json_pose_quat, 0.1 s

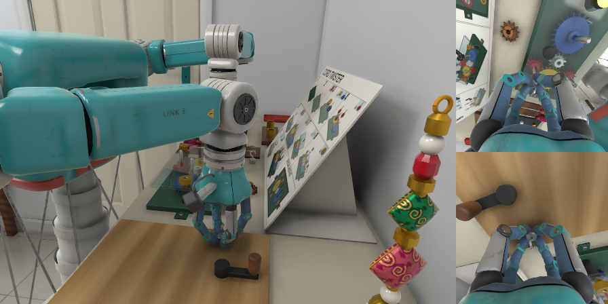R 485 -214 22, 0 0 -100, -58 82 0, 12, tips 0 -13 122, 12 0 122, 0 12 122, -13 0 122. L 410 28 105, 0 0 -100, -29 -96 0, 11, tips 0 13 122, 12 0 123, 0 -12 122, -13 0 123. Base. Camera 595 -604 314, -24 91 -34, 96 27 3
{"right": {"position": [0.485, -0.214, 0.022], "rotation": [0.000, 0.302, -0.953, -0.002], "gripper": 0.012, "thumb": [0.000, -0.013, 0.122], "index": [0.012, 0.000, 0.122], "middle": [0.000, 0.012, 0.122], "ring": [-0.013, 0.000, 0.122]}, "left": {"position": [0.410, 0.028, 0.105], "rotation": [0.002, -0.989, 0.147, -0.002], "gripper": 0.011, "thumb": [0.000, 0.013, 0.122], "index": [0.012, 0.000, 0.123], "middle": [0.000, -0.012, 0.122], "ring": [-0.013, 0.000, 0.123]}, "base": [0.000, 0.000, 0.000]}

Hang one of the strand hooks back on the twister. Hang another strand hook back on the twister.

{"right": {"gripper": 0.000, "thumb": [0.000, -0.004, 0.117], "index": [0.000, 0.000, 0.115], "middle": [0.000, 0.000, 0.116], "ring": [0.001, 0.000, 0.114]}, "left": {"position": [0.405, 0.026, 0.091], "rotation": [0.002, -0.991, 0.132, -0.001], "gripper": 0.000, "thumb": [0.000, -0.001, 0.114], "index": [-0.010, 0.000, 0.109], "middle": [0.000, 0.008, 0.110], "ring": [0.009, 0.000, 0.109]}}
